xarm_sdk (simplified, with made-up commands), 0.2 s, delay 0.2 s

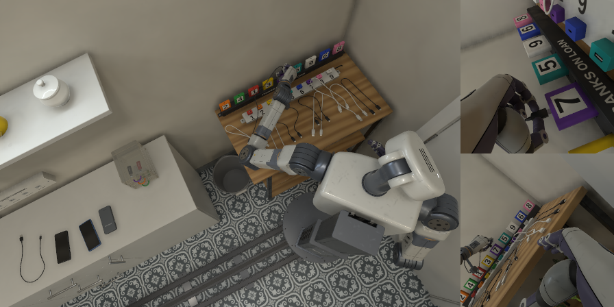R 346 -30 842, -3 100 2, 100 3 1, 96, tips 15 -12 123, 21 106 124, 4 106 125, -13 107 122, -28 104 102. L 572 509 940, 55 74 -38, -80 59 -1, 2, tips 18 -34 106, 19 -58 108, 6 -45 65, -10 -43 57, -21 -41 52. Base. Camera -270 212 2256, 23 25 -94, 42 -90 -13
right.set_servo_cartesian([345.8, -30.5, 841.5, 34.2, -88.5, -122.2])
right.set_gripper_position(850)
right.move_thumb(15.0, -12.0, 123.1)
right.move_index(21.1, 105.7, 124.2)
right.move_middle(4.0, 106.3, 125.3)
right.move_ring(-12.5, 106.7, 121.6)
right.move_little(-28.1, 104.4, 102.2)
left.set_servo_cartesian([571.6, 508.9, 940.1, -178.1, 67.7, -124.7])
left.set_gripper_position(20)
left.move_thumb(18.0, -34.2, 105.7)
left.move_index(18.8, -58.1, 107.6)
left.move_middle(6.3, -44.7, 65.1)
left.move_ring(-9.7, -42.6, 57.4)
left.move_little(-21.3, -40.9, 52.2)
base.move(0.0, 0.0, 0.0)

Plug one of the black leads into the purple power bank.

right.set_servo_cartesian([346.1, -30.2, 841.4, 33.8, -88.5, -121.8])
right.move_ring(-12.6, 106.7, 121.6)
left.set_servo_cartesian([571.9, 509.2, 938.8, -178.2, 67.6, -124.8])
left.set_gripper_position(2)
left.move_thumb(19.1, -45.7, 100.7)
left.move_index(20.8, -46.0, 100.7)
left.move_middle(6.3, -44.7, 63.6)
left.move_ring(-9.9, -42.4, 56.6)
left.move_little(-21.3, -41.1, 52.0)
